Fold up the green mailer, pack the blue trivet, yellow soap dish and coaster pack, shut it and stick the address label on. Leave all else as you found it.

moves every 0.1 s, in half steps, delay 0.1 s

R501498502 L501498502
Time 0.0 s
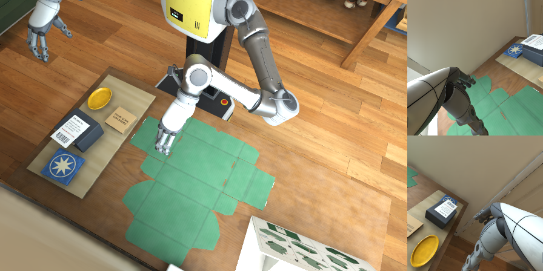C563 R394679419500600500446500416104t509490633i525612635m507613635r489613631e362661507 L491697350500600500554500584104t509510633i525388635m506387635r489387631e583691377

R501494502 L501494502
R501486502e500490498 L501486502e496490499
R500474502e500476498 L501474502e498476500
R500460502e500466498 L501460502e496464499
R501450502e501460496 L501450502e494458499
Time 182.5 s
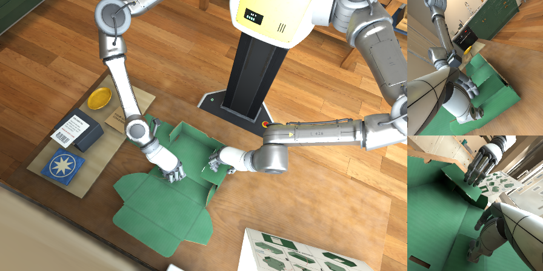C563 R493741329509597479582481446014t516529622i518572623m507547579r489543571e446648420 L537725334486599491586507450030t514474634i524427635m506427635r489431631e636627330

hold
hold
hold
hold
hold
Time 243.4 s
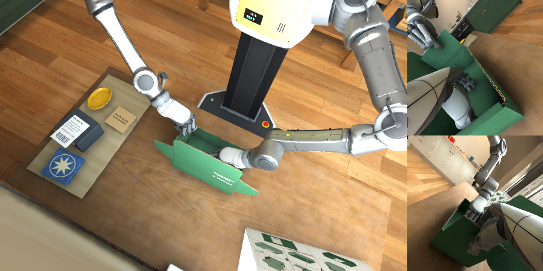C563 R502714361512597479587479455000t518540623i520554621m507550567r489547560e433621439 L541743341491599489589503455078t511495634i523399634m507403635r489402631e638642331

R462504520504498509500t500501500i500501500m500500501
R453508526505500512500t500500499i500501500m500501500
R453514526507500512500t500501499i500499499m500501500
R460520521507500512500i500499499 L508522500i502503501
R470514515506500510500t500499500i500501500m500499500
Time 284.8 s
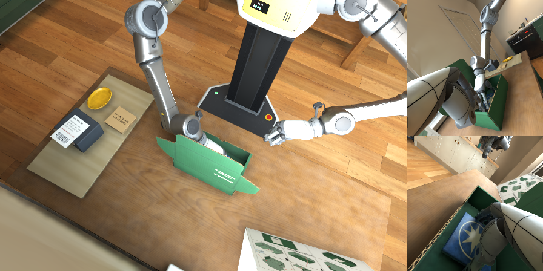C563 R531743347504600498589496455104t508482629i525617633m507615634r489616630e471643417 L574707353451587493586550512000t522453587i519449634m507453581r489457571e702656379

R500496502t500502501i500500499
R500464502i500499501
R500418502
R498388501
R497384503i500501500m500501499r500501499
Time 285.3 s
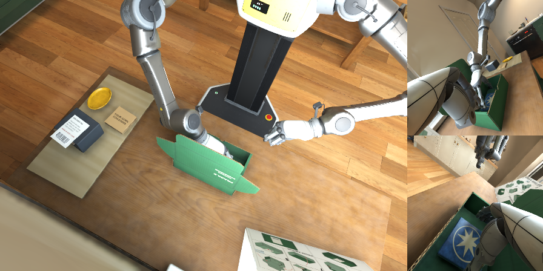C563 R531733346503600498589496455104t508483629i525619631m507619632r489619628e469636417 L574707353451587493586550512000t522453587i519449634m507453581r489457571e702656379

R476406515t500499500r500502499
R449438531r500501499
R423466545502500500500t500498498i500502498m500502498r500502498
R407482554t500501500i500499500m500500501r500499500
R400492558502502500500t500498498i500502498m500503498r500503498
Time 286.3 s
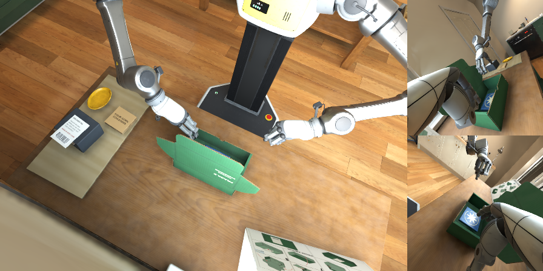C563 R490713370502600499588498453104t507479627i525624628m507624629r489625625e444614447 L574707353451587493586550512000t522453587i519449634m507453581r489457571e702656379

R400494558501502502500t499495498i500504496m500504496r500504496
R404494557501506502500t499495499i500504497m500504497r500504497
R416496550501514502500t499496499
R431496541501522502500
R442498535502530500500
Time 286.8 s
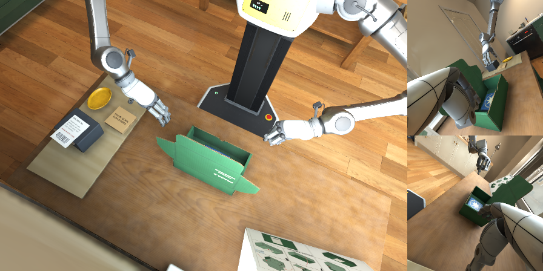C563 R466712383500600499583499445104t507473626i525629625m507629625r489630621e437612464 L574707353451587493586550512000t522453587i519449634m507453581r489457571e702656379

R449498531500536500500
R452498528498540500500
R454498528498540500500
R454500530500540500500
R456500529500540500500
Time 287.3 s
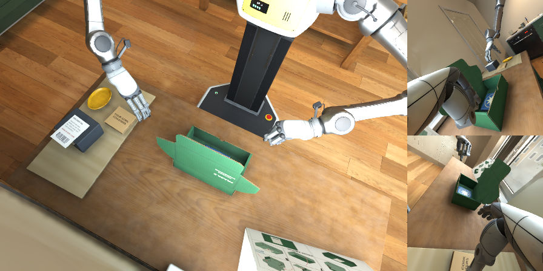C563 R453712390501600499559499419104t507473625i525629625m507629625r489630621e434610479 L574707353451587493586550512000t522453587i519449634m507453581r489457571e702656379

R456498529498538501500
R454498528498538501500
R454498528498540500500
R454498528500540500500
R454500528500540500500
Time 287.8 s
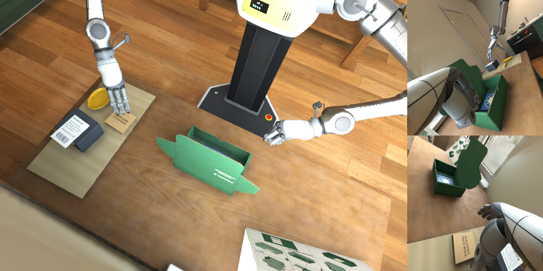C563 R442712397500600498529498404104t507473625i525629625m507629625r489630621e433609488 L574707353451587493586550512000t522453587i519449634m507453581r489457571e702656379

R455500526498538501500
R456504529498538501500
R456506529500540502500
R454510528500540500500
R454514528498540500500
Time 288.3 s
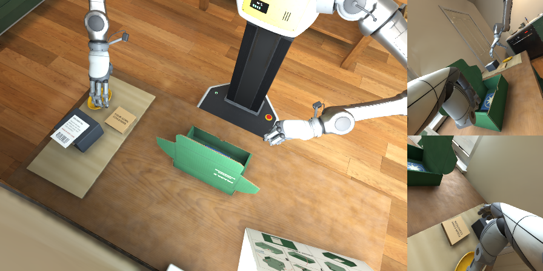C563 R428713404500600497489497401104t507473625i525629624m507629625r489630621e433608498 L574707353451587493586550512000t522453587i519449634m507453581r489457571e702656379

R454516528498540501500
R456518529500538502500
R461528524500534502500
R471544520500528502500
R482540514500518502500
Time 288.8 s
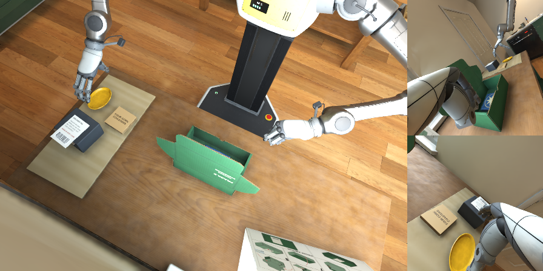C563 R417721411499600497457496410104t507473625i525629624m507629625r489630621e432613501 L574707353451587493586550512000t522453587i519449634m507453581r489457571e702656379

R492518506
hold
hold
hold
hold
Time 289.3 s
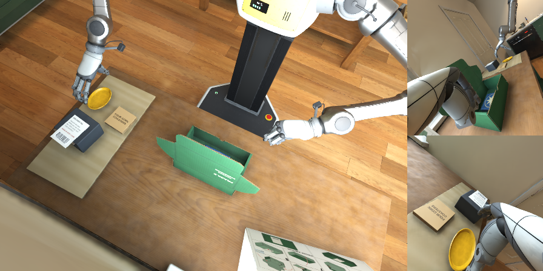C563 R416723411498600497455496411104t507473625i525629624m507629625r489630621e432615501 L574707353451587493586550512000t522453587i519449634m507453581r489457571e702656379

hold
R500500498
hold
hold
hold
R499532504500498500500
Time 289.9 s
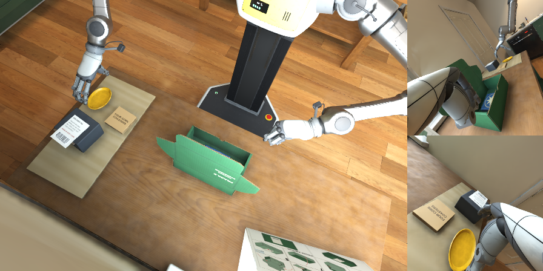C563 R416724411498600497455496411104t507473625i525629624m507629625r489630621e432615500 L574707353451587493586550512000t522453587i519449634m507453581r489457571e702656379

R499564504500496500500
R499572504
R500558502
R501546502
R501536502
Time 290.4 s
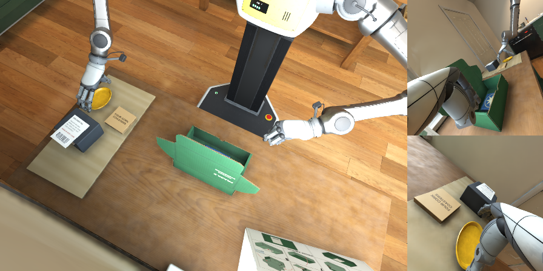C563 R415738411498600497456497410104t507473625i525629624m507629625r489630621e431627499 L573707353451587493586550512000t522453587i519449634m507453581r489457571e702656379

R501522502
hold
hold
Rt500501500i500497502m500497502r500498502
Rt501505501i500494504m500494504r500494504
Rt501508503i500491506m500491506r500491506
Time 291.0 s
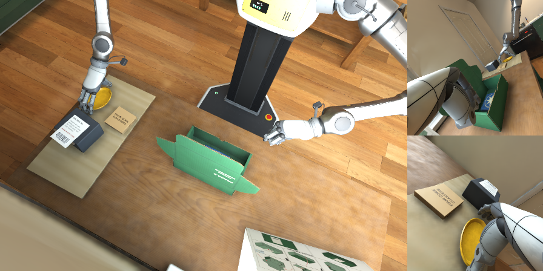C563 R415742411498600497456496410104t507475626i525626626m507627627r489628623e431632499 L574707353451587493586550512000t522453587i519449634m507453581r489457571e702656379

Rt501510505i500489507m500490507r500489507
Rt501511506i500489507m500489507r500489507
Rt501507504i500489505m500489504r500489504
Rt499495498i500489503m500488502r500489502
R502500500t500508502i500499500m500498500r500495500
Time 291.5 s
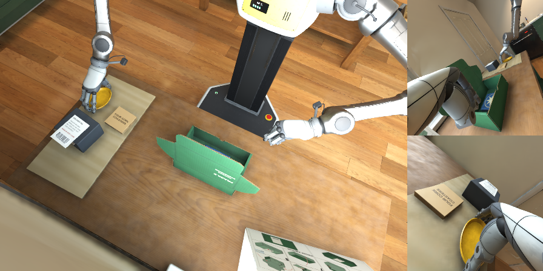C563 R415742411498600497456496410104t508481630i525612635m507613635r489610631e431632498 L574707353451587493586550512000t522453587i519449634m507453581r489457571e702656379

Rt501519505i500499500m500499500
Rt501528507i500498501m500499500
Rt501525506i499493502m500495501r500498501
Rt500522505i499491503m500493501r500495501
Rt500521505i499490503
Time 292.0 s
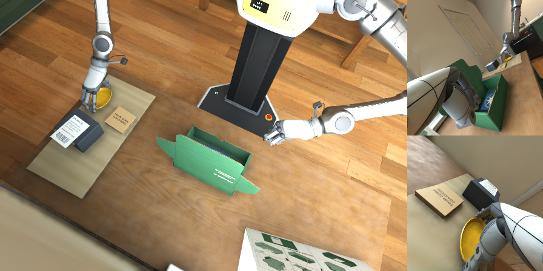C563 R416742412498600497456497410104t508486632i525614634m506615634r489610631e431632498 L574707354451587493586550512000t522453587i519449634m507453581r489457571e702656379

Rt500521505
Rt500522505
R500498500t500523505i499491502r500497501
R500484500t500523505e499488498
R500464500t500522505r500496501e500468500
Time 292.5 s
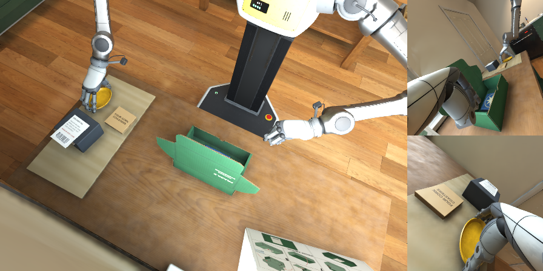C563 R415741411498600497456497410104t508486632i525613634m506615634r489610631e431630498 L574707353451587493586550512000t522453587i519449634m507453581r489457571e702656379

R502436500t500521504e501444502
R504412501t499520504m501492501
R504400501t499520504
R502402500t499520504
R500438500t499520504
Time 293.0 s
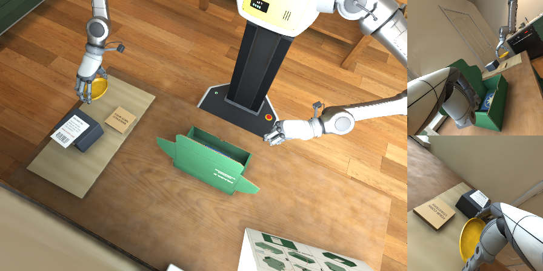C563 R416723411498600496456496410104t508486632i525613634m506615634r489609631e432616500 L574707353451587493586550512000t522453587i519449634m507453581r489457571e702656379

R500476502t499520504
Rt499520504
Rt499520504
R506494499500496500500t498520504
R523482489500482500500t498520504i498491503
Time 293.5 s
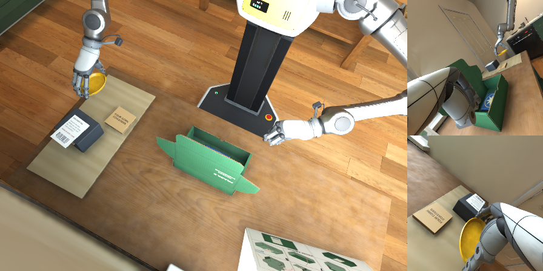C563 R416717411498600497457496410104t508486632i525613634m506615634r489609631e433610502 L573707353451587493586550512000t522453587i519449634m507453581r489457571e702656379

R540472479500468500500t498520504r501496501
R547472474502462500500t498520504
R549478475502462500500t498519504
R549486475500460500500t498519504
R551494475500460498500t498519504
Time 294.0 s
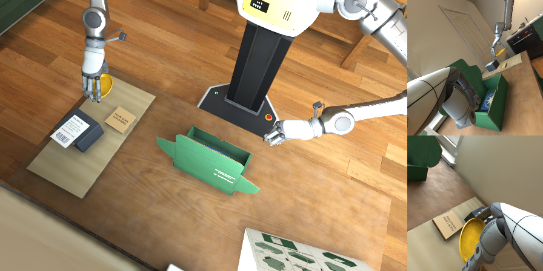C563 R427712405499600497489497401104t508486632i525614634m506614635r489609632e433607499 L574707353451587493586550512000t522453587i519449634m507453581r489457571e702656379

R549496475502460499500t498520504r500497501
R548496472502460500500t498520504
R549496475500460500500t497520504
R549498475500462500500t497520504
R549498475500462500500t497519504r501498500
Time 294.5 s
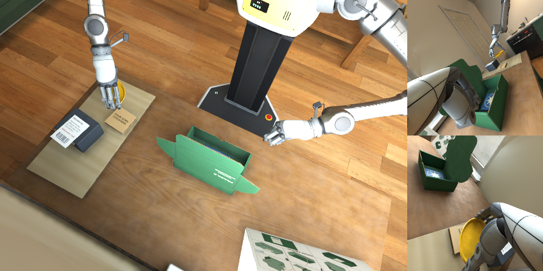C563 R440712398499600498526498403104t508486632i525614634m506614635r489609632e433608490 L574707353451587493586550512000t522453587i519449634m507453581r489457571e702656379

R549498475502460499500t497519504
R549498475502460499500t497519504
R549496475500460500500t497520504r500497500
R547496474500462500500t497519504
R549496475502460500500t497519504
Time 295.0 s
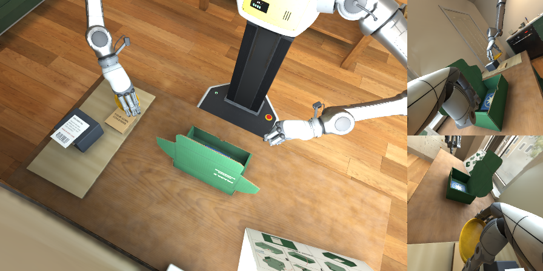C563 R453712390500600499559499419104t508486632i525614634m506614635r489609631e434609478 L574707353451587493586550512000t522453587i519449634m507453581r489457571e702656379

R549498475502460500500t497519504r501496501
R549498475500462500500t497519504
R550498473500462500500t496519504
R554498472502464500500t496519504m501493501
R566498466500472498500t496519504r500497500
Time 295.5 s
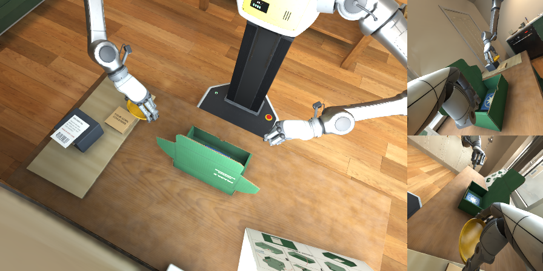C563 R464712384500600500582500442104t508486632i525613635m506614635r489608632e436610466 L574707353451587493586550512000t522453587i519449634m507453581r489457571e702656379

R578500459500482498500t496519504
R589502454500490498500t496519504
R596502451t496519504
R601502448498498500500t496519504r501498501
R601502448496498499500t496519504
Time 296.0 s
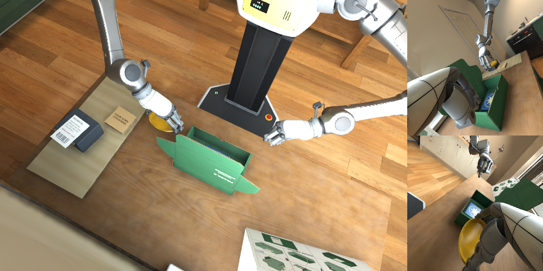C563 R487713372501600501588500453104t508486632i525613635m506614635r489608631e443612449 L574707353451587493586550512000t522453587i519449634m507453581r489457571e702656379

R603504449497500497500t496519503
R601504448497500497500t496519503r500497501
R601504448t496519503
R599502448499498498500t495519503
R599504450t495518503
